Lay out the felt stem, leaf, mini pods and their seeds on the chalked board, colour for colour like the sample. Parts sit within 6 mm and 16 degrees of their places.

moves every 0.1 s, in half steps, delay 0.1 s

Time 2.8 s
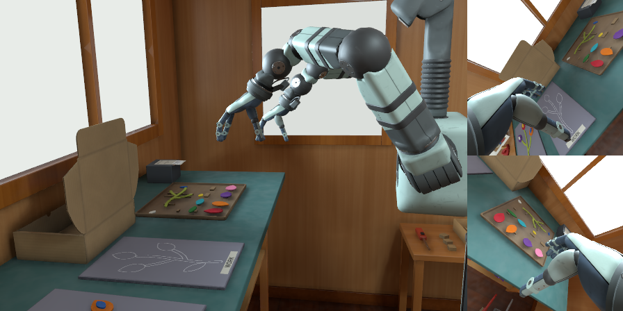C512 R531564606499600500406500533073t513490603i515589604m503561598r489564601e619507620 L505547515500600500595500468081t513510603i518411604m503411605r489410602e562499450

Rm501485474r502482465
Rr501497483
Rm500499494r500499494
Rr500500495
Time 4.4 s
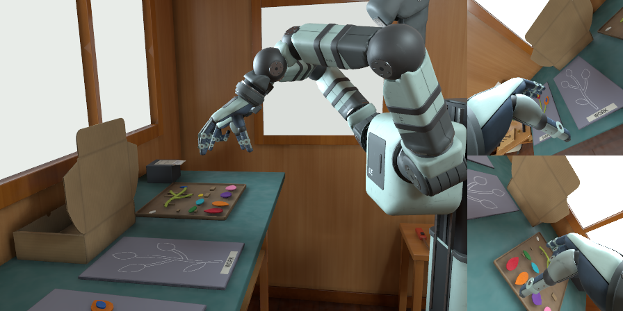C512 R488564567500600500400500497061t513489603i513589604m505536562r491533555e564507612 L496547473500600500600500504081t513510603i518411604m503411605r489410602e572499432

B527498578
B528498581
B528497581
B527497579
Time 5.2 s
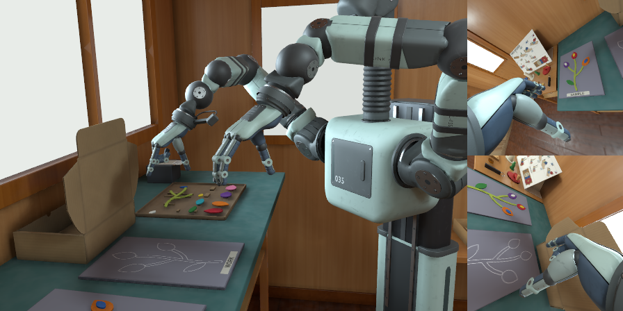C512 R457564498500600500413500451061t513489603i513589604m505536562r491533555e505506573 L508547419500600500587500549081t513510603i518411604m503411605r489410602e594499417

B521498561
B518498554
B516498547
L505498503 B514498540
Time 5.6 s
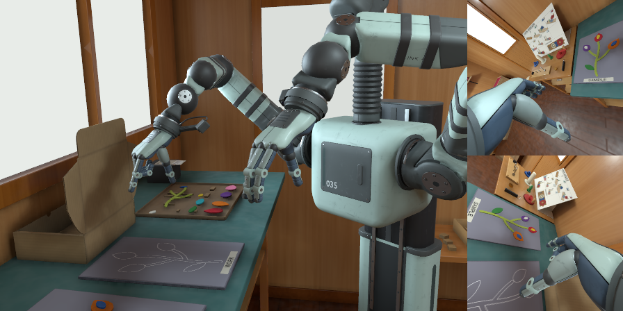C512 R455564471500600500422500437061t513489603i513589604m505536562r491533555e489506553 L518547401500600501577500563081t513510603i518411604m503411605r489410602e603499415

B511499532
B508499524
B505499515
hold
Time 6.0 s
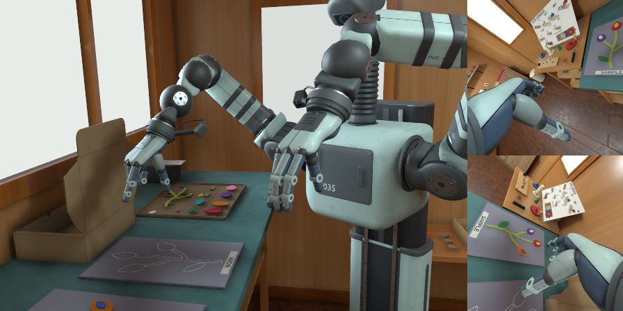C512 R455564459500600500427500431061t513489603i513589604m505536562r491533555e483506543 L524547394500600501572500569081t513510603i518411604m503411605r489410602e608499414

hold
hold
hold
hold
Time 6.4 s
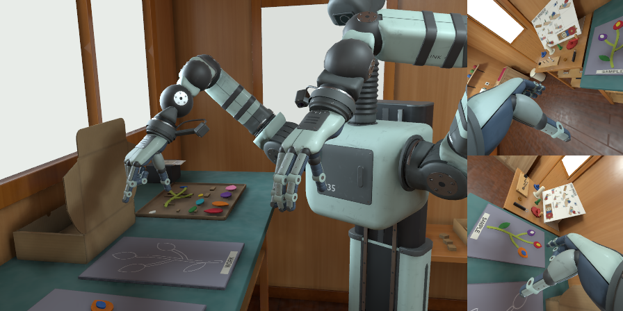C512 R455564459500600499427499431061t513489603i513589604m505536562r491533555e483507543 L524547394500600500572500569081t513510603i518411604m503411605r489410602e608499414

hold
hold
hold
hold
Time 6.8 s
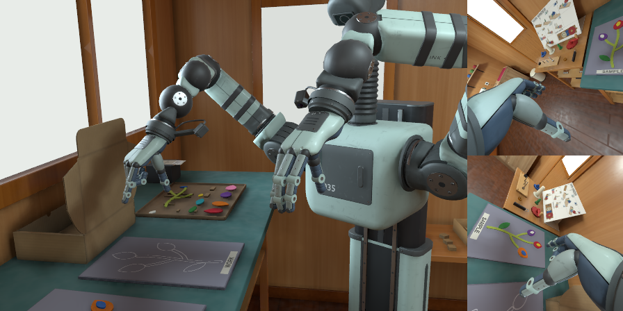C512 R455564459500600500427500431061t513489603i513589604m505536562r491533555e483507543 L524547394500600500572500569081t513510603i518411604m503411605r489410602e608499414

Re508490497
Re526474495
Re541462491
Re547458488
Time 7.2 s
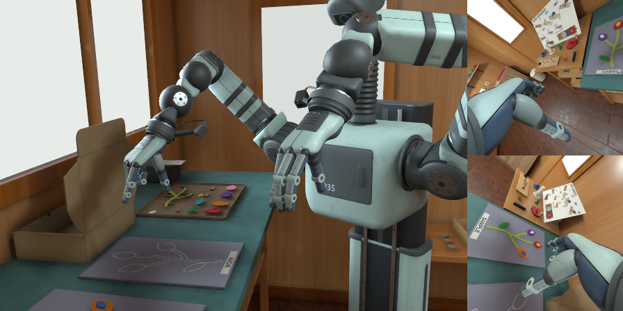C512 R455564459500600500427500431061t513489603i513589604m505536562r491533555e485504543 L523547394500600500572500569081t513510603i518411604m503411605r489410602e608499414

Re548460485
Re551464479
Re552468474
Re552470470
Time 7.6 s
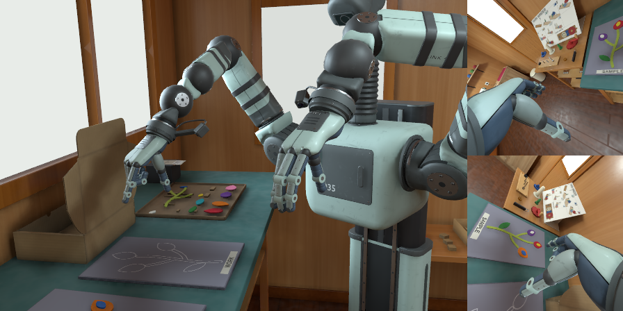C512 R455564459500600500428500431061t513489603i513589604m505536562r491533555e499493539 L524547394500600500572500569081t513510603i518411604m503411605r489410602e608499414

Re551472467
Re552476462
R500498502e551482458
Re551488454
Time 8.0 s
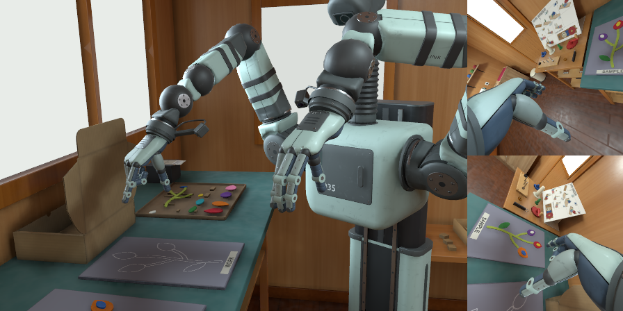C512 R455564459500600500428500431061t513489603i513589604m505536562r491533555e511488531 L524547394500600500572500569081t513510603i518411604m503411605r489410602e608499414

Re548492451
R502498502e546496449
Re543500446
Re539506444
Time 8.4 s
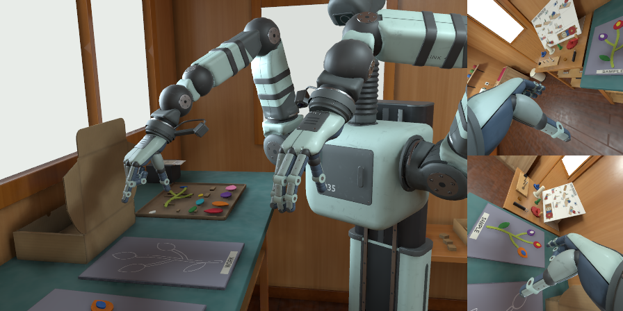C512 R455564459500600500428500431061t513489603i513589604m505536562r491533555e520486523 L524547394500600500572500569081t513510603i518411604m503411605r489410602e608499414

Re537510443
R500498502e532516439
R501500506t500503501i500498501e523516449
R500508514t500506501i500495501e510510476
